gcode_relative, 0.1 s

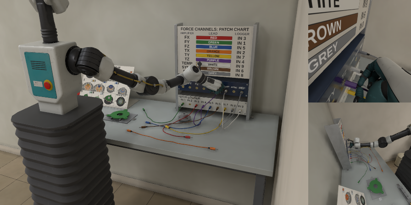R 629 -599 169, 48 -13 -87, -1 -99 15, 0, tips 16 37 106, 19 53 108, 6 45 63, -10 43 56, -22 42 51. Base. Camera -933 -920 736, 84 40 -36, 41 -91 -5

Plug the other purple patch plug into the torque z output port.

G91 G1 X4.2 Y0.8 Z-0.1
M100 (base) 0.3 0.0 0.0
